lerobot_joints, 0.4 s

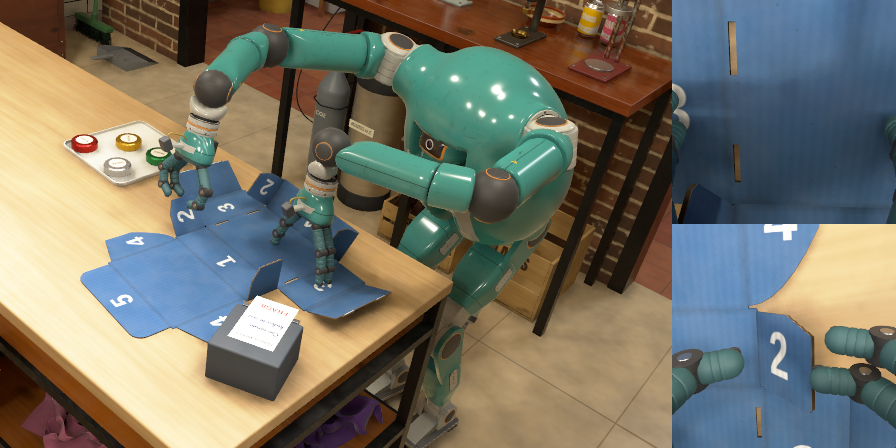R joints 120 50 -79 62 -91 74 -52, 727 -148 858, 31 9 -95, 5 -100 -8, 41, tips 0 -32 130, 12 31 130, -12 22 126. L joints 117 48 -76 89 -96 86 -22, 592 70 818, 17 2 -98, 1 -100 -2, 126, tips 0 75 145, 12 -74 146, -12 -74 147. Torso joints 332. Base. Camera 1459 979 1716, -61 -58 -54, -75 64 15
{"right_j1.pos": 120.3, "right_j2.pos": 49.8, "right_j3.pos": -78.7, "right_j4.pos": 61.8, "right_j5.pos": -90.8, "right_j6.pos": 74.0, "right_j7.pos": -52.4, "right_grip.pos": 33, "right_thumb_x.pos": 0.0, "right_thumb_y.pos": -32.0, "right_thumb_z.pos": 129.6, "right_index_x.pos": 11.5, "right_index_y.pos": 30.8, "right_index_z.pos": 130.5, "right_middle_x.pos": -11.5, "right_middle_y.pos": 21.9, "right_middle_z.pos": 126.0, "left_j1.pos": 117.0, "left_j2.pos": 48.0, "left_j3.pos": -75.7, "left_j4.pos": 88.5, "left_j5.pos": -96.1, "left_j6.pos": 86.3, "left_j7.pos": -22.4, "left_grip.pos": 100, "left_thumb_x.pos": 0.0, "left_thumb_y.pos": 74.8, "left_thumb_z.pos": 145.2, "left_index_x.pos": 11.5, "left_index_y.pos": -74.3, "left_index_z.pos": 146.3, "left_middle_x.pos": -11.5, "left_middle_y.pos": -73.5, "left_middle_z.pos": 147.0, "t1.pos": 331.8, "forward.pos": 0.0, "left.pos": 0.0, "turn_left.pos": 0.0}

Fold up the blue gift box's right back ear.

{"right_j1.pos": 113.6, "right_j2.pos": 55.8, "right_j3.pos": -73.2, "right_j4.pos": 63.9, "right_j5.pos": -84.0, "right_j6.pos": 67.7, "right_j7.pos": -60.7, "right_grip.pos": 35, "right_thumb_x.pos": 0.0, "right_thumb_y.pos": -32.7, "right_thumb_z.pos": 129.6, "right_index_x.pos": 11.5, "right_index_y.pos": 31.0, "right_index_z.pos": 130.6, "right_middle_x.pos": -11.5, "right_middle_y.pos": 28.2, "right_middle_z.pos": 131.9, "left_j1.pos": 116.2, "left_j2.pos": 48.0, "left_j3.pos": -76.0, "left_j4.pos": 88.6, "left_j5.pos": -96.4, "left_j6.pos": 85.3, "left_j7.pos": -22.8, "left_grip.pos": 93, "left_thumb_x.pos": 0.0, "left_thumb_y.pos": 70.2, "left_thumb_z.pos": 147.6, "left_index_x.pos": 11.5, "left_index_y.pos": -74.2, "left_index_z.pos": 146.4, "left_middle_x.pos": -11.5, "left_middle_y.pos": -57.6, "left_middle_z.pos": 151.0, "t1.pos": 331.5, "forward.pos": 0.1, "left.pos": -0.1, "turn_left.pos": 0.0}
